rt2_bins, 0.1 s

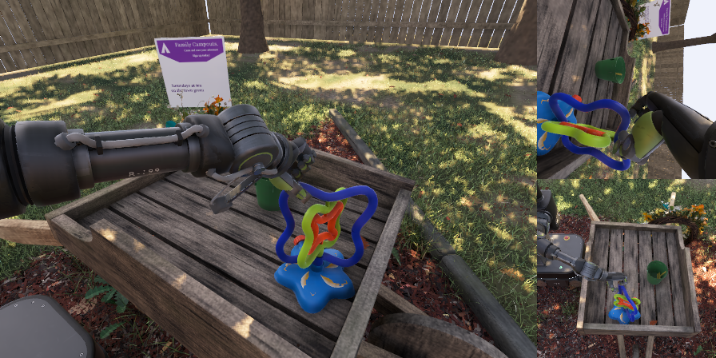R 550 -510 636, 39 -50 -77, 76 65 -3, 19, tips 18 27 98, 20 74 98, 6 50 71, -12 46 64, -26 44 58. Camera 171 -689 939, 69 46 -56, 54 -84 -3

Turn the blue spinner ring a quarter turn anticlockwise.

0 125 125 128 126 126 140 195 128 128 128 128 128 128 128 128 128 128 128 128 128 128 128
